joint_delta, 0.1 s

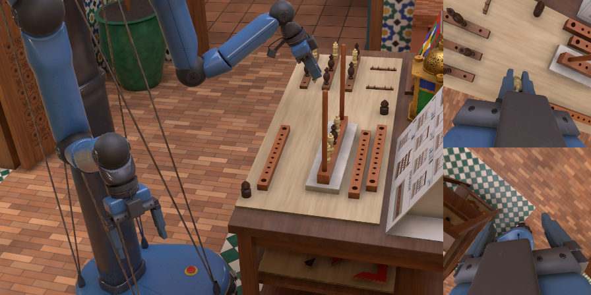R joints 23 -4 127 0 -106 0, 417 -358 968, 27 -11 -96, -39 -92 0, 94. L joints 44 2 121 7 -97 -12, 410 494 987, 39 21 -90, 48 -88 0, 17. Torso joints 741. Base. Camera 1207 -1061 1890, -51 66 -55, 82 56 -8

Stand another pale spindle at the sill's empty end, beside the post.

R500500500500500500500 L403490507449501600483 B500500500
